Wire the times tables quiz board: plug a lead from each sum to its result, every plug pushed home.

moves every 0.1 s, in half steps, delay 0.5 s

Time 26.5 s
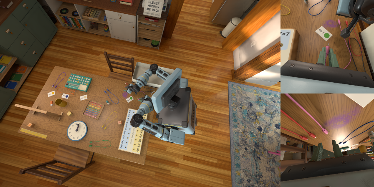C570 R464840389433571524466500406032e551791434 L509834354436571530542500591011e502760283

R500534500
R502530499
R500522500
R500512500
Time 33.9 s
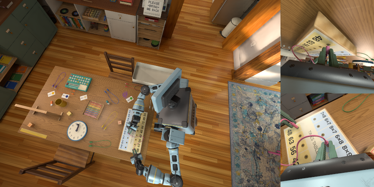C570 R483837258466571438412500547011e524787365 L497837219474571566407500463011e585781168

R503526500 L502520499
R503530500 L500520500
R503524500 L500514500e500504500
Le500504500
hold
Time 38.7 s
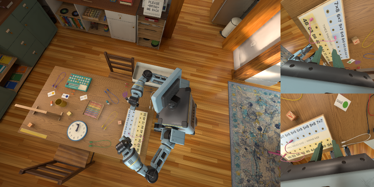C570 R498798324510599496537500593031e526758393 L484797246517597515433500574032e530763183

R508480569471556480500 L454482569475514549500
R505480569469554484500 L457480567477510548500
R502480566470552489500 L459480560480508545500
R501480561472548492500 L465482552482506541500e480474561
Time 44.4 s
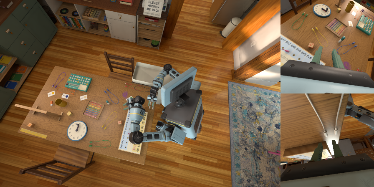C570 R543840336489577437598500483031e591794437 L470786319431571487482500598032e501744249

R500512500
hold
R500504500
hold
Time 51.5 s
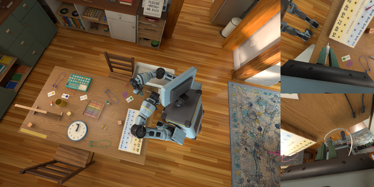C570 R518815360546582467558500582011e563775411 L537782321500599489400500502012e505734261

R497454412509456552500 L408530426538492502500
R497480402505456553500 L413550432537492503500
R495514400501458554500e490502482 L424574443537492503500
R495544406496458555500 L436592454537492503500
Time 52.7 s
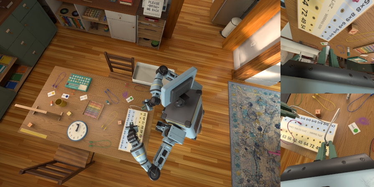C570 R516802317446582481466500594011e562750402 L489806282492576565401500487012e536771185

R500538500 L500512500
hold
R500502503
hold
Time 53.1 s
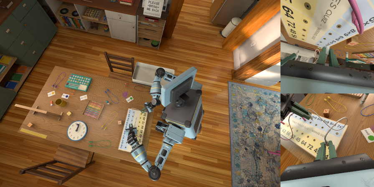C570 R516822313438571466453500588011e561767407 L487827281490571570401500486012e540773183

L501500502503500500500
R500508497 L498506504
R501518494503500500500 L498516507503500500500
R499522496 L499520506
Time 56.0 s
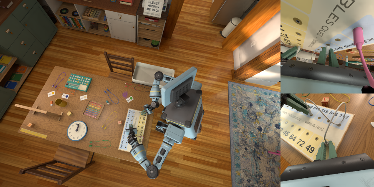C570 R517839312436569466452499588011e561782405 L487837282489569571401499485012e537775185

R500534503 L500526497
hold
hold
R500516503 L500506497
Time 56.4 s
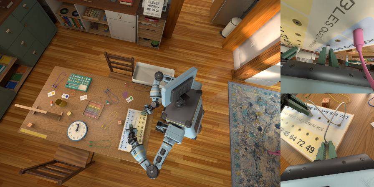C570 R516839312435568466452499588011e561783405 L487838282489569572401499485012e537775185

R500500503 L500496497
R501496502e495480494 L502494496
hold
hold
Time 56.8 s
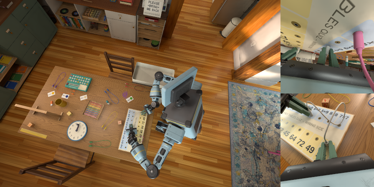C570 R516839312435568465452499588011e561783405 L487839282489568572401499485012e537775185

R502500499500500500500 L502498499
hold
hold
hold
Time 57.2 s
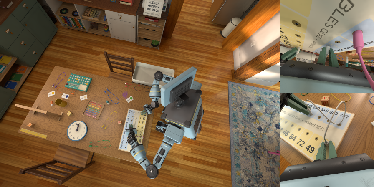C570 R516839312438571466452500588011e560781405 L487839282490570571401500486012e537775185

R500500500 L500500500
hold
hold
hold
R500500500500500500511 L500500500500500500510
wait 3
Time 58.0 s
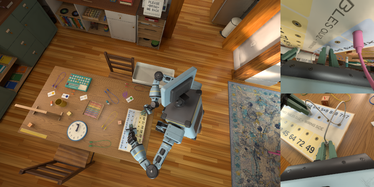C570 R516839312438571467452499588011e560781404 L487839282490570571401500486012e537775185

L502500499500500500510
R512486505 L502496496
R530464517 L502490493
R549440527502498499500e515454534 L502486490
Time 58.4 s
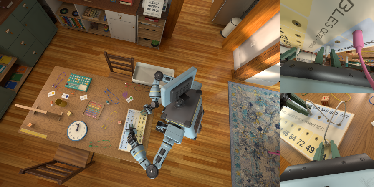C570 R516839312438571467452499588022e560781404 L487839282490570571401500486022e537775185

R563426536503492495500e524432545 L501488489
R556424539508482488500e533412553 L501488489
R532430541512468480500e542398548 L501488489e509500498
R506438542515462477500e545396536 L503488487
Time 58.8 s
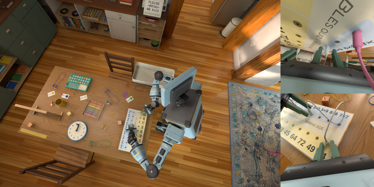C570 R518837313438571466452499588022e561780405 L487838281490570571401500486032e537775185

R486446543518460478500e538414521 L501488486
R477454545519460479510 L501488486
R468462550519458482500 L500488487
R463474559522456482500e498516504 L501486486
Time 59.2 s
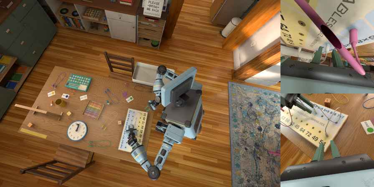C570 R529822321445576464444499583022e565767414 L488835279490570571401500486032e539774183

R460482567526454481500e486530496 L502484483
R454488577530448483500e479516481 L502480480
R446490586535444486500 L503478479
R442494590538442489500 L504478476
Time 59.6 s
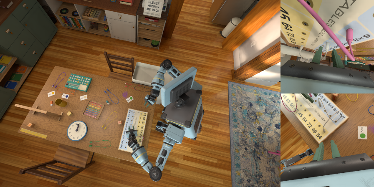C570 R526811330468587463422499563030e573749420 L488833276490570571401500486032e542773182

R439496592539440494500 L504476476
R434498596541440500500 L501474486
R431500599541442505500 L502474499
R430502597540442508500 L499480514
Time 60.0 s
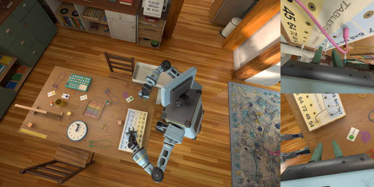C570 R516808346491596475405499532032e572752419 L488829272490570571401500486032e546773180

R427506597541442512500 L496488524
R424514594538442518500e498496494 L496494527
R425524591536442522500 L496496527
R426534587536442525500 L498496525
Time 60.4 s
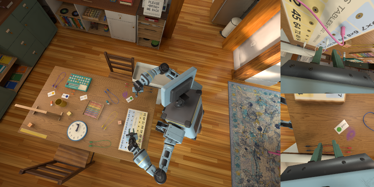C570 R502807365500600502401500488032e566751411 L489823269489570571401500486032e551772178

R429548580533442527500 L498498523
R435564566528442531500 L498500520
R445576553525442534500 L497500518
R460580536520448530500 L497500518
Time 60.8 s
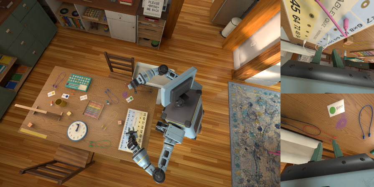C570 R487809385484596525414500449032e564751407 L488821273490570571401500486032e548772179

R473580520514458527500 L497498515
R484576506508472519500 L497500513
R493566498503484510500 L498500510
R497538500 L499500506
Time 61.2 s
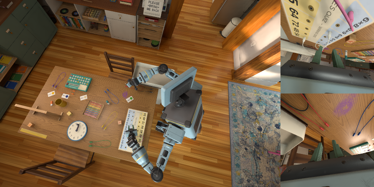C570 R473820401454583532443500418032e566757413 L488821278490570571401500486032e544772181

hold
hold
hold
hold
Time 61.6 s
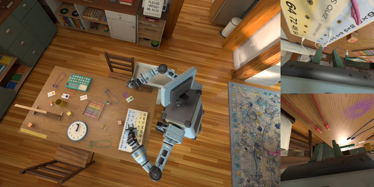C570 R467837404434571524466500406032e569768420 L487820281490570571401500486032e541772182

hold
R499522493500484500500
R499544486500472500500
R498552488500474500500
R499544493500484500500
R500532497
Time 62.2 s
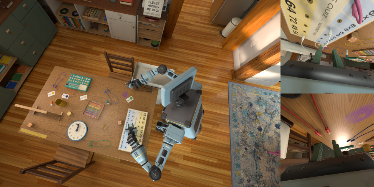C570 R467840404433571523467500406032e569771420 L487820282490570571401500486032e540773183

R500524497
hold
R500504500
hold
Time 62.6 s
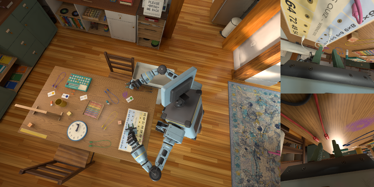C570 R467847402431571513481500402032e570775421 L487820282490570571401500486032e540773183

hold
hold
hold
R500504500
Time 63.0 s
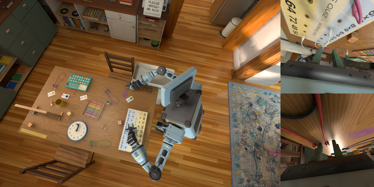C570 R467852402430571511484500401032e570778421 L487820282490570571401500486032e540773183

R500506500
hold
R500508500
hold
hold
R496504501
R493502501500500500468
R491502502
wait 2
R501498502
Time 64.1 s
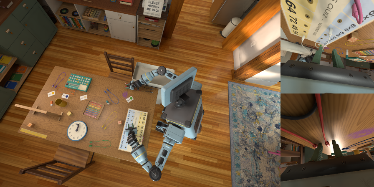C570 R467852402430570511484500401032e570778421 L487820282490570571401500486032e540773183

R503476500
R506446501
R514418501499504496500
R524406504497510490500e513422513
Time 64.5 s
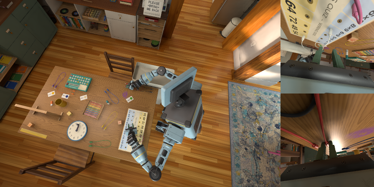C570 R466852402430570511484500401011e569779420 L487820282490570571401500486032e540773183

R534414506495522481500
R541430505493534472500
R548436505488542466500
R556436505481548461500
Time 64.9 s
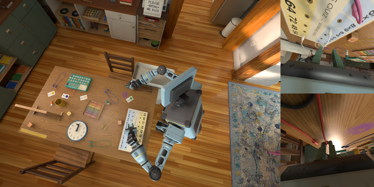C570 R467847402430570511484500401011e570775422 L487820282490570571401500486032e540773183

R566436505477552462500
R572436503472552463500
R574438501469552466500
R574440501468552467500
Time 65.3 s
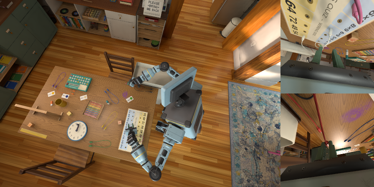C570 R473829404441579519469500405011e572760423 L487820282490570571401500486032e540773183

R572440500466552471500
R568438498462552477500
R563430497459552479500e533480524
R556426495458552483500
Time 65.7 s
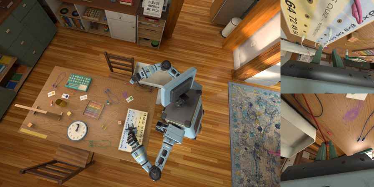C570 R486815405473594521437499423011e573751421 L487820282490570571401500486032e540773183

R546420493456552487500
R539420494455552490500
R532416494456550494500
R523416494459548500500
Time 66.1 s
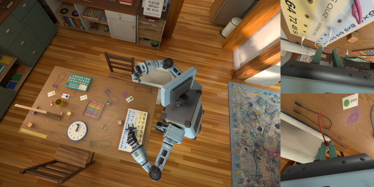C570 R501802405497600502412499452011e578747424 L487820282490570571401500486032e540773183

R516424494464542504500e550490529
R512436495470536504500e546492524
R507446496474530506500e542498522
R503454497477526506500e537500519
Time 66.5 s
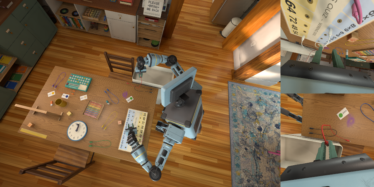C570 R512786404502596471401499489011e586744431 L487820282490570571401500486032e540773183

R502454499479526507500
R502454499481526508500
R502454499481524508500
R500456500482524510500
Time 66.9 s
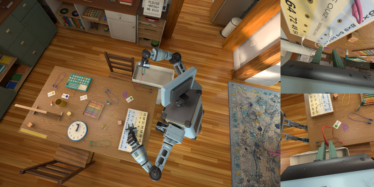C570 R516769403488584448402499521011e597742437 L487820282490570571401500486032e540773183

R498456501482524510500
R500454500483522511500
R499454498486518509500
R497454500489516509500
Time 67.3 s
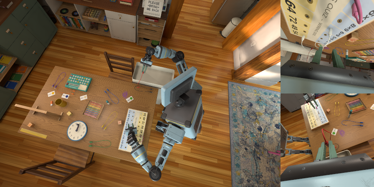C570 R516759403473574439409500540011e605742441 L487820282490570571401500486032e540772183

R498456501492512506500
R501456502495506504500
R500458500498502501500
R500462500
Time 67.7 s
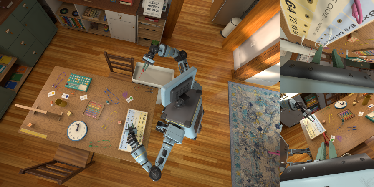C570 R516750403457563436417500556011e612743444 L487820282490570571401500486032e540772183

R500476500
hold
hold
hold
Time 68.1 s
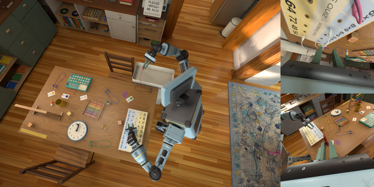C570 R516741403449558436422500563011e614741444 L487820282490570571401500486032e540772183

hold
hold
hold
hold
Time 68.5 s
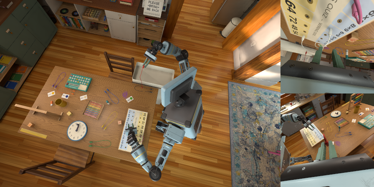C570 R516734403448557437422500563011e613739442 L487820282490570571401500486032e540772183

hold
hold
hold
hold
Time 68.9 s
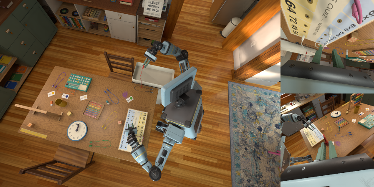C570 R516735403448557436422500563011e613739442 L487820282490570571401500486032e540772183

hold
hold
hold
hold
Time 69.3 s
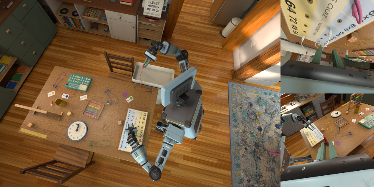C570 R516735403448557436422500563011e613739442 L487820282490570571401500486032e540772183

hold
hold
hold
hold
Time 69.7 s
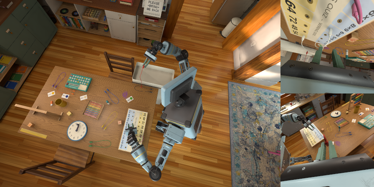C570 R516735403448557436422500563011e613739442 L487820282490570571401500486032e540772183

hold
hold
hold
hold
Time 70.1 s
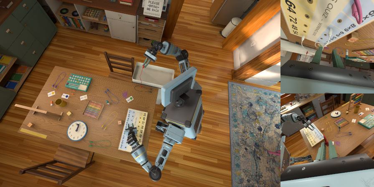C570 R516735403448557436422500563011e613739442 L487820282490570571401500486032e540772183

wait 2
R498502494 L493490519497502500500
R493502482 L485480536493506498500
R480504457 L489484530480514498500
R468504430 L496494514467524498500
R464504416 L498498504456532500500
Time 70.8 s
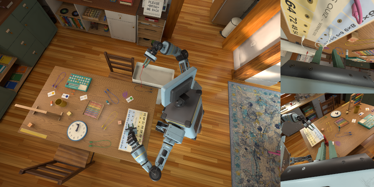C570 R516735403448557436422500563011e613739442 L487820282490570571401500486032e540772183

R464504416 L498500501449538504500
R464506418 L497500503445540509500
R464506418 L496498501445542512500e432478577
R464506418 L493494501445542515500
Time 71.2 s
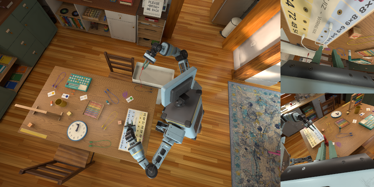C570 R513735397448557436422500563011e611738442 L485818287496577564400500493032e533773187

R464504418500502500500 L492492499446540519500
R462502417e458476459 L490494500449540524500
R464504418e459476456 L486492501450542528500
R466506422e460484458 L484490503454542533500
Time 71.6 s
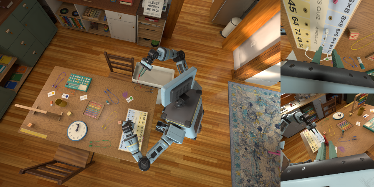C570 R507736381449558436422500563011e603735437 L485818287506593536402499518032e518772200

R471516433500498500500e462494464 L484488506457542536500e479470556
R486538467502492499500e475514489 L484486508459540539500e489450553
R505560506503488497500e494532518 L483486511463540541500e494434552
R532580536503482497500e513548544 L485484513469536538500e499442543
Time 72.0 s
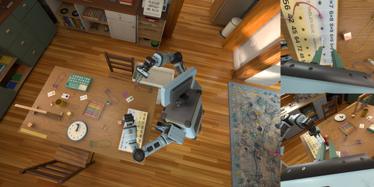C570 R498737360448558437423500563011e593731429 L482816287495599491414500551032e507767216

R557586544506476495500 L484484516477530532500e499462537
R577582546509474495500 L483480527485520520500e495484538
R590572543509472495500 L481476537493510511500e495488541
R597566545509472495500 L487482531
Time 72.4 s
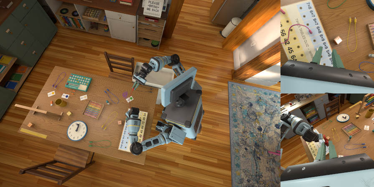C570 R494743349451559436420500560011e586730422 L478813288462587467434499575032e502759228

R601564546509472495500 L494492515498500501500
R601562544507474496500 L498496504
R598566541507474496500
R594572542507476496500e566538533
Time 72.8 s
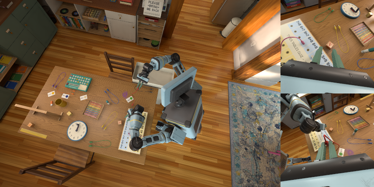C570 R507761359464563431411499546011e591740432 L475809293440572465450500586032e501751237

R590576540507482496500e571538529
R586580538e581538526
R580584537
R576584536
